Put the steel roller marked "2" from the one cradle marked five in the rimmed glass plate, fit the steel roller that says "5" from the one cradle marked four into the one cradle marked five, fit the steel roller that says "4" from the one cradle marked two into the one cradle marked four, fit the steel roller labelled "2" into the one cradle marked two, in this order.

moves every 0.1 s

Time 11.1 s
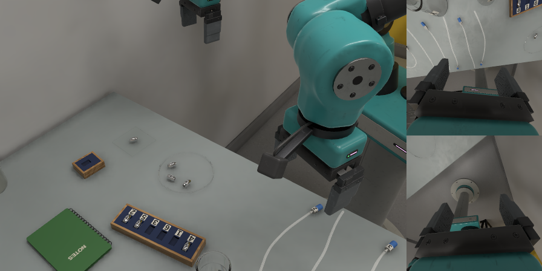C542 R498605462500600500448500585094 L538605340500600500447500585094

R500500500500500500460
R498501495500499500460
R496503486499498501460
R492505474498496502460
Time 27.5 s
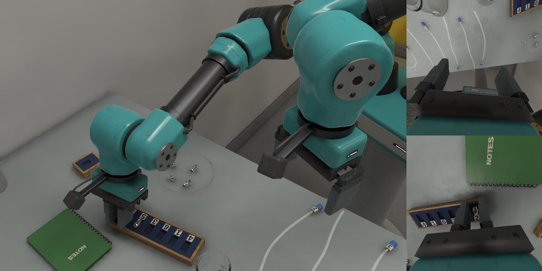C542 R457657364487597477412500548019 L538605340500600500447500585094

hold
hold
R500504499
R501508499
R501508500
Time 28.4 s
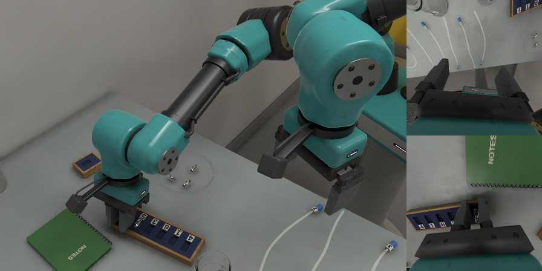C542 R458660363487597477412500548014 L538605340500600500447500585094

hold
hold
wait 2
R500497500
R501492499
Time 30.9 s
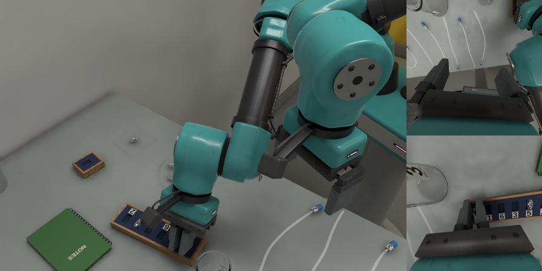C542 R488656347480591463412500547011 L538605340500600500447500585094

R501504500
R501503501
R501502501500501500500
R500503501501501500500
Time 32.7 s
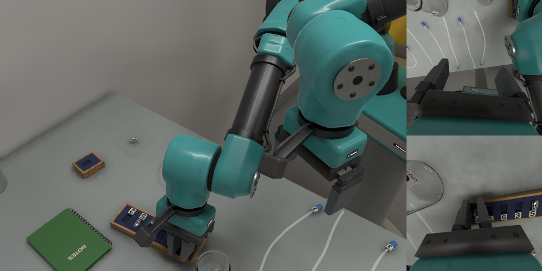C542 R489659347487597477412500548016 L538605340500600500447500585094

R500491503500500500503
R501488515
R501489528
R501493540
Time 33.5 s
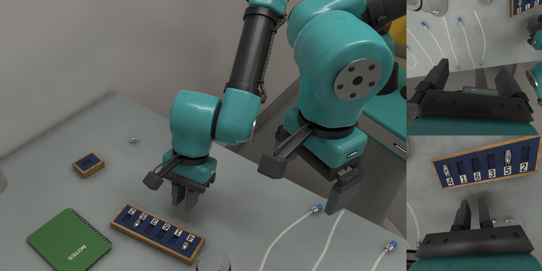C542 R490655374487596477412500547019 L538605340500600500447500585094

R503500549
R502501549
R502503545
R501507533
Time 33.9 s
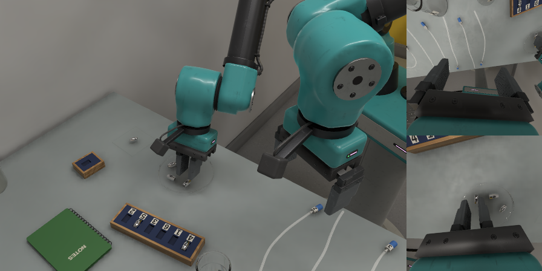C542 R491655395487596477412500547019 L538605340500600500447500585094

R501510521
R501510509
R500507503
R500504500
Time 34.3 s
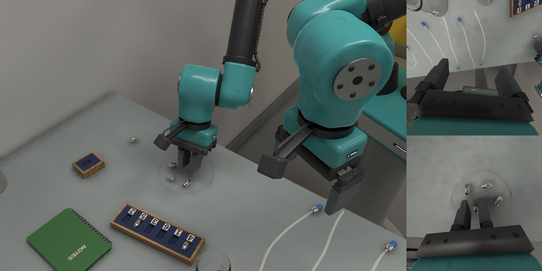C542 R491659401487596477412500547019 L538605340500600500447500585094

R500502500
hold
hold
hold
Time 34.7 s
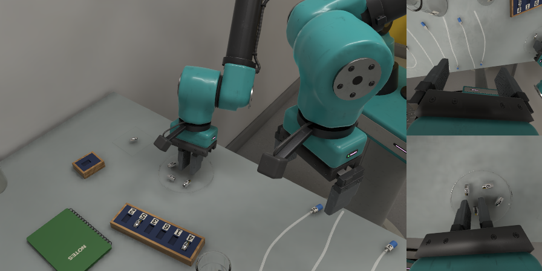C542 R491660401487596477412500547019 L538605340500600500447500585094

R500505499
R500508499
R500506500
R501503500
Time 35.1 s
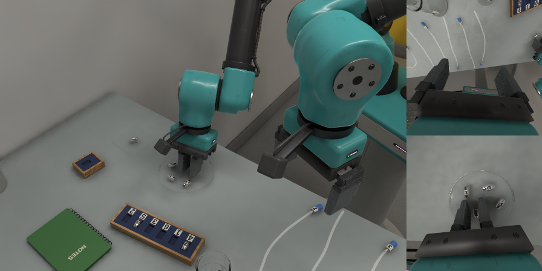C542 R491662400487596477412500547019 L538605340500600500447500585094

hold
hold
hold
R500500500500500500482
hold
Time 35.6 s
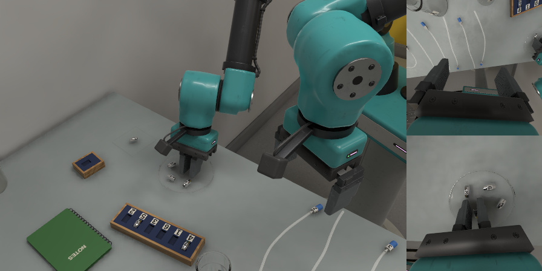C542 R491662400487596477412500547012 L538605340500600500447500585094

hold
hold
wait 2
R500495500
R499489499
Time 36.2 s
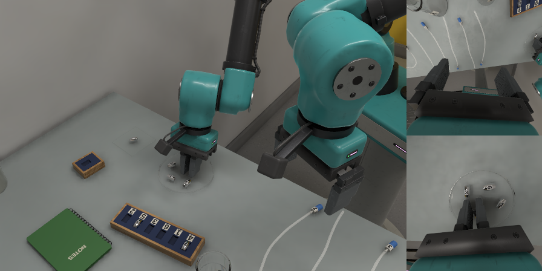C542 R491661400487596477412500547010 L538605340500600500447500585094

R493482493
R485480484
R476485474498500501500
R469493467495500503500
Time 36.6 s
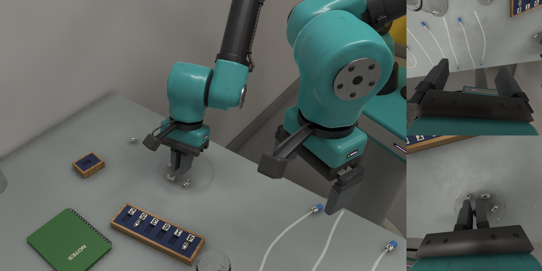C542 R485654394487596476412500547010 L538605340500600500447500585094

R466497463493500504500
R466498463493500504500
R466499463493500504500
R466499464493500504500
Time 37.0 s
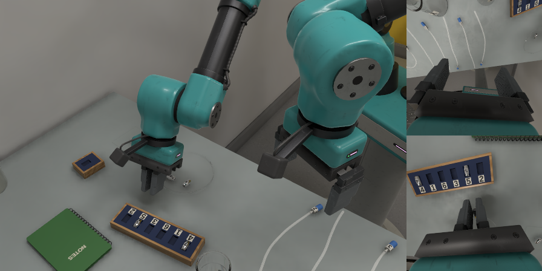C542 R470653378482593466412500547010 L538605340500600500447500585094

R468500465
R473502470
R480505478499501501500
R488506488
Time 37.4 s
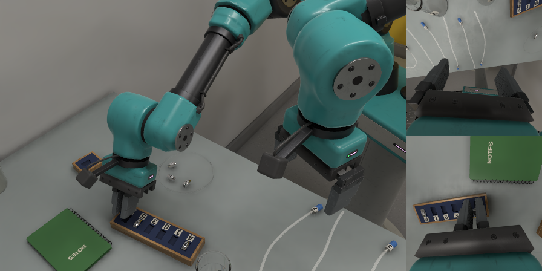C542 R459654365480591463412500547010 L538605340500600500447500585094

R495506495
R498506499
R500504500
R500503500
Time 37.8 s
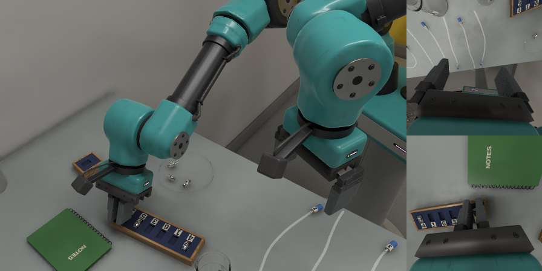C542 R457656364480590463412500548010 L538605340500600500447500585094

hold
hold
hold
R500502500
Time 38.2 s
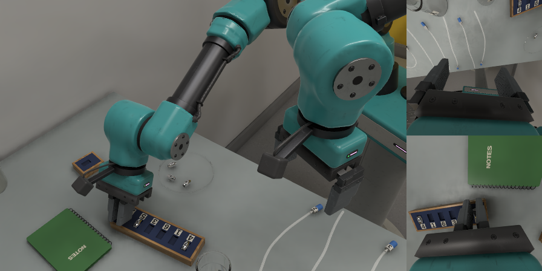C542 R457657364480590463412500548010 L538605340500600500447500585094

R500504500
R501504501
hold
R500501501502500499500
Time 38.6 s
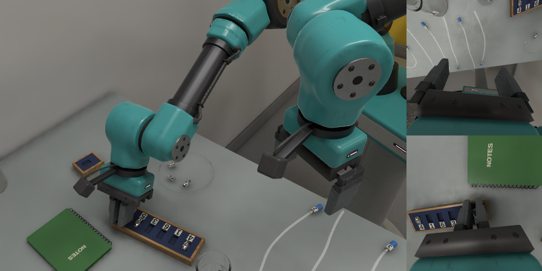C542 R458658364480591463412500548010 L538605340500600500447500585094

R500503500504500498500
R499504499508500496500
R499504498511500494500
R500503498510500495500
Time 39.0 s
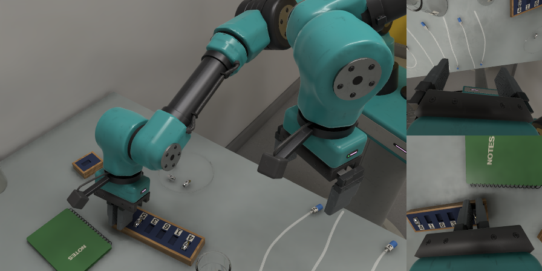C542 R457659363486596475412500548010 L538605340500600500447500585094

hold
R500501500501500499500
hold
hold
R500500500500500500510
R500500500500500500505
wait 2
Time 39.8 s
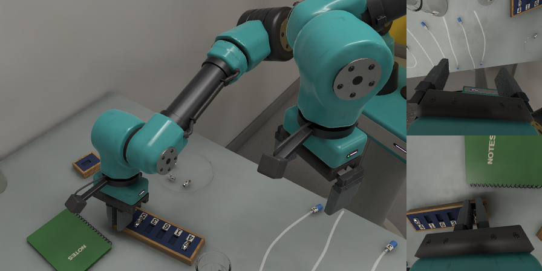C542 R457660363488597477412500548010 L538605340500600500447500585094

hold
hold
hold
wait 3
R500495500
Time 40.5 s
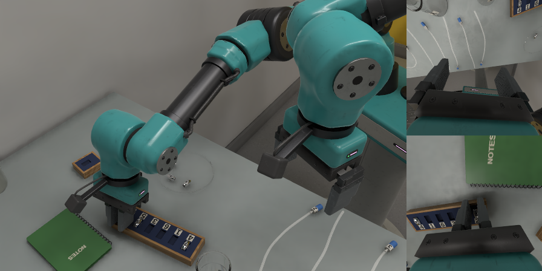C542 R457660363488597477412500548015 L538605340500600500447500585094

R501489501500500500540
R502479503500500500540
R503470506501500500540
R507465513503500498540
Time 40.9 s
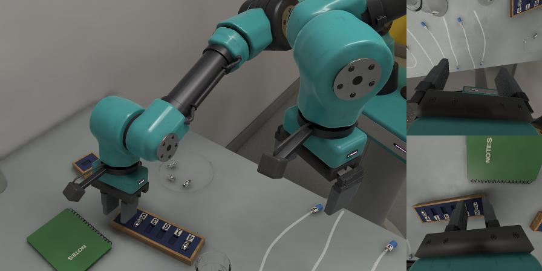C542 R458651365488597478412500548037 L538605340500600500447500585094

R510465518505500497540
R510471519505500497540
R510481517504500498539
R508488514503500498500
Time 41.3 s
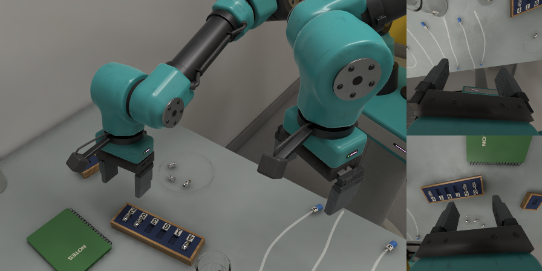C542 R463639373491598484412500548073 L538605340500600500447500585094

R505491510502500499500
R503495506
R501498502501500500500
hold
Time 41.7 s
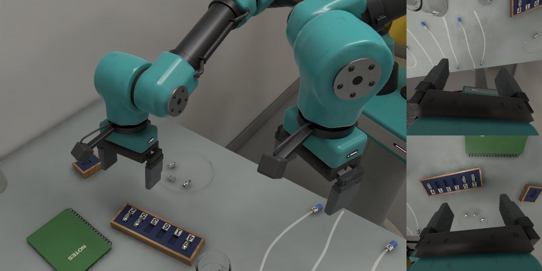C542 R464636375492599486412500548094 L538605340500600500447500585094

hold
hold
hold
hold
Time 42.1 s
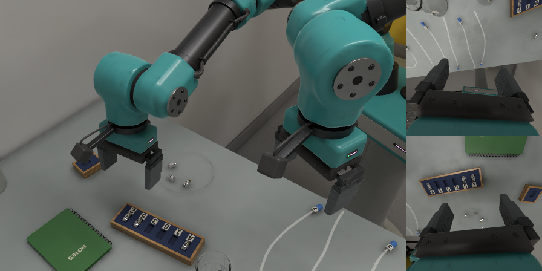C542 R464636375492599486412499548094 L538605340500600500447500585094

hold
hold
hold
hold
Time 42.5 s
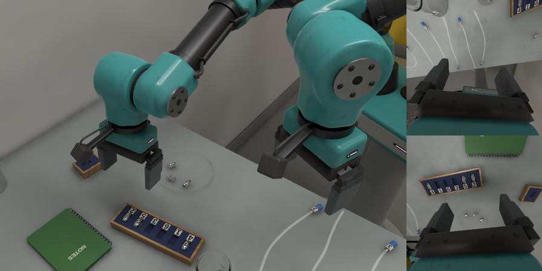C542 R464636375492599486412500548094 L538605340500600500447500585094

done
